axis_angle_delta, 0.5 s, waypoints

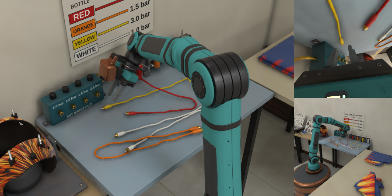R 698 -62 56, 8 60 -80, -99 13 0, 32. Camera -301 602 992, 60 -50 -62, -65 -76 -1

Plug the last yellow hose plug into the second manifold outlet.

position: 0.5 2.0 -4.0; rotation: 0.58 -0.04 -0.81 4.4
